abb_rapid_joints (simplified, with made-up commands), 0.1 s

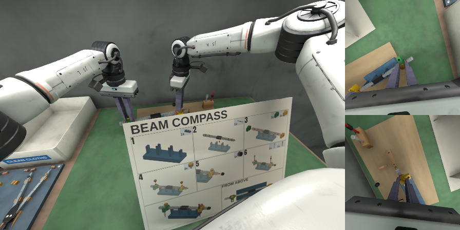R joints 117 33 -128 76 -62 77 166, 552 -258 104, 0 0 -100, -72 70 0, 18. L joints 95 -8 -88 36 -88 95 -168, 581 -18 105, 0 -1 -100, 53 85 -1, 19. Torso joints 393. Base. Head -25 42. Camera 146 -35 463, 68 -31 -67, -42 -91 0
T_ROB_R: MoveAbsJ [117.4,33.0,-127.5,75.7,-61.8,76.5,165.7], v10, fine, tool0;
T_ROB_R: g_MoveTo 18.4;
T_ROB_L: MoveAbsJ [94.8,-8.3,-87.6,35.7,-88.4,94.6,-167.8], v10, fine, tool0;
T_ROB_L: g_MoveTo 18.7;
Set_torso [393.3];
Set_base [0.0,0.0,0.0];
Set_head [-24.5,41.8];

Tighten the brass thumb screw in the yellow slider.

T_ROB_R: MoveAbsJ [117.4,33.1,-127.5,75.8,-61.9,76.5,165.8], v10, fine, tool0;
T_ROB_R: g_MoveTo 28.4;
T_ROB_L: MoveAbsJ [94.8,-8.2,-87.6,35.7,-88.3,94.6,-168.1], v10, fine, tool0;
T_ROB_L: g_MoveTo 33.7;
Set_base [-0.1,0.0,0.0];
